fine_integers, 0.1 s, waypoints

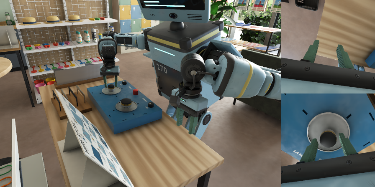R 337 -256 104, 0 1 -100, 84 -53 0, 54. L 341 403 215, 0 1 -100, 6 -100 -1, 46. Base. Camera 745 779 614, -46 -76 -46, -86 52 0
33693,-25611,10429,-27460,-15117,-118,5382,34053,40305,21536,-31293,-995,57,4567,0,0,0

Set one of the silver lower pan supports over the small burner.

33693,-25614,10788,-27430,-15238,-125,5383,34035,40315,21570,-31260,-791,-2,4567,33,59,0
